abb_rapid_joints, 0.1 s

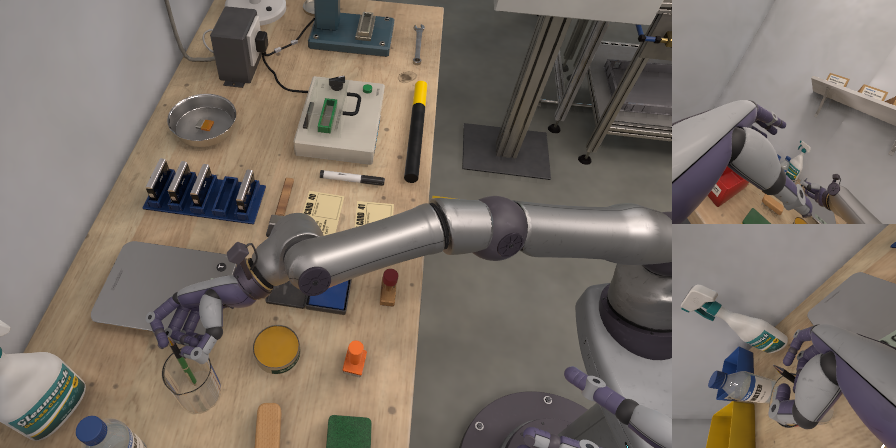R joints -8 66 30 3 25 73, 864 -122 107, 50 82 -29, 73 -58 -37, 9, tips 17 29 113, 25 73 114, 5 36 98, -11 30 88. L joints -42 -7 135 40 -46 14, 437 87 318, 67 -72 -20, -72 -56 -40, 106, tips 17 12 136, 28 -115 137, 5 -116 138, -18 -116 134. Camera 680 214 847, -10 -59 -80, -99 16 0
T_ROB_R: MoveAbsJ [-7.5,66.2,30.5,2.6,25.3,72.6], vmax, fine, tool0;
T_ROB_R: g_MoveTo 9.1;
T_ROB_R: Set_thumb [17.4,28.9,113.0];
T_ROB_R: Set_index [25.1,73.1,114.2];
T_ROB_R: Set_middle [5.5,36.0,98.2];
T_ROB_R: Set_ring [-10.9,30.3,87.7];
T_ROB_L: MoveAbsJ [-41.5,-7.0,135.4,40.0,-45.7,14.1], vmax, fine, tool0;
T_ROB_L: g_MoveTo 105.6;
T_ROB_L: Set_thumb [16.6,12.1,135.7];
T_ROB_L: Set_index [28.4,-114.9,137.3];
T_ROB_L: Set_middle [5.5,-115.6,137.8];
T_ROB_L: Set_ring [-17.6,-116.0,133.8];

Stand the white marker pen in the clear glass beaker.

T_ROB_R: MoveAbsJ [-7.0,62.0,35.4,2.9,24.8,69.8], vmax, fine, tool0;
T_ROB_R: g_MoveTo 13.6;
T_ROB_R: Set_thumb [17.4,25.9,114.1];
T_ROB_R: Set_index [26.1,77.1,114.2];
T_ROB_R: Set_middle [5.5,36.1,97.7];
T_ROB_R: Set_ring [-10.9,30.4,87.6];
